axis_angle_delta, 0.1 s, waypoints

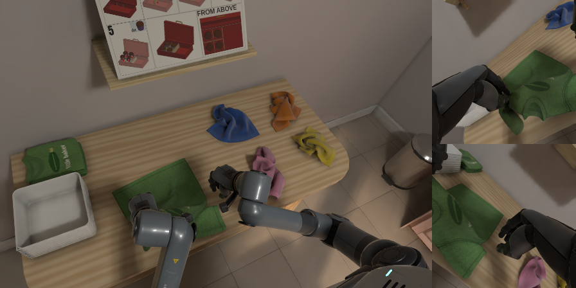R 499 -40 930, -1 0 -100, 100 10 -1, 13, tips 16 32 124, 25 62 125, 6 62 125, -14 61 121. L 502 185 945, 0 0 -100, -100 1 0, 0, tips 16 -44 121, 24 -57 124, 6 -56 124, -13 -52 121. Base. Camera 175 228 1757, 48 -33 -81, -45 -89 10

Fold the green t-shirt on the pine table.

right position: -0.7 0.9 -1.5; rotation: -0.28 0.33 0.90 1.0; gripper: 1.7; thumb: 0.1 0.0 0.0; index: 0.0 0.0 -0.1; middle: 0.0 0.0 -0.1; ring: 0.0 0.1 0.0
left position: 0.0 1.1 -1.0; rotation: 0.55 -0.82 0.17 0.1; thumb: 0.5 -2.9 -1.6; index: -0.2 2.0 -0.9; middle: 0.0 1.0 -0.5; ring: 0.0 0.0 0.0
